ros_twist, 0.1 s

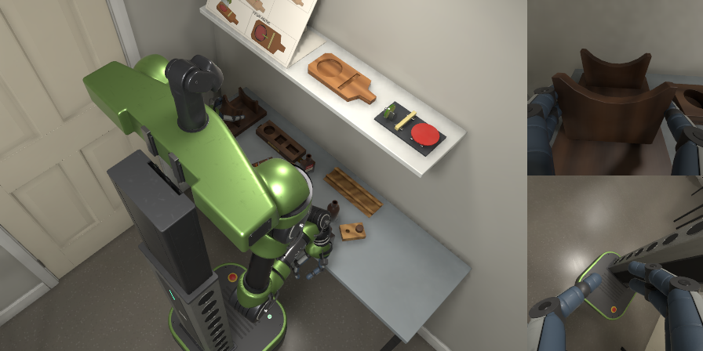R 200 -243 90, -65 -8 -75, -63 61 48, 32, tips 0 -25 145, 12 24 146, -12 24 147. L 523 502 86, 92 -1 -40, -2 -100 -2, 115, tips 0 65 147, 12 -67 148, -12 -67 148. Base. Camera -297 -569 1617, 37 40 -84, 73 -69 0

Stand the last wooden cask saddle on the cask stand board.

right_twist: {linear: {x: 0.000, y: 0.000, z: 0.000}, angular: {x: 0.00, y: 0.00, z: 0.00}}
right_gripper: {position: 0.032}
right_thumb: {thumb_x: 0.000, thumb_y: 0.000, thumb_z: 0.000}
right_index: {index_x: 0.000, index_y: 0.000, index_z: 0.000}
right_middle: {middle_x: 0.000, middle_y: 0.000, middle_z: 0.000}
left_twist: {linear: {x: 0.007, y: -0.009, z: -0.005}, angular: {x: -0.10, y: 0.03, z: 0.04}}
left_gripper: {position: 0.101}
left_thumb: {thumb_x: 0.000, thumb_y: 0.000, thumb_z: 0.000}
left_index: {index_x: 0.000, index_y: 0.000, index_z: 0.000}
left_middle: {middle_x: 0.000, middle_y: 0.000, middle_z: 0.000}
cmd_vel: {linear: {x: 0.000, y: 0.000}, angular: {z: 0.00}}
